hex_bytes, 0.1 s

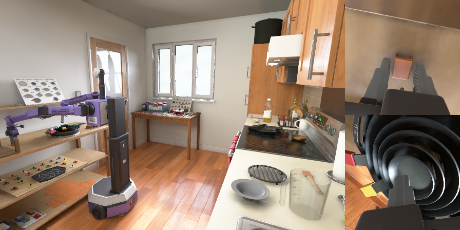R -1162 439 1922, 9 85 -52, -14 53 84, 0. L -1393 552 1566, 1 100 0, -90 1 43, 37. Base. Camera 574, 0 19 98, 100 0 0

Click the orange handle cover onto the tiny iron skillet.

800800800800800800FFF8008008008008008009B8800800800
